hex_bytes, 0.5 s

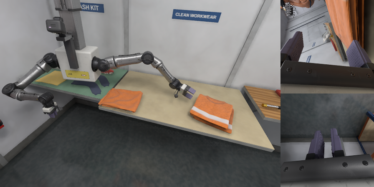R -667 805 810, 0 100 0, -11 0 -99, 18. L 465 630 932, 78 22 -59, 15 85 51, 94. Base. Camera 1555, 3 57 82, 100 -5 0

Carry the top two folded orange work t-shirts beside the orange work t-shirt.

800800800800800800CFF7347FF7BC8C8754479000800800800
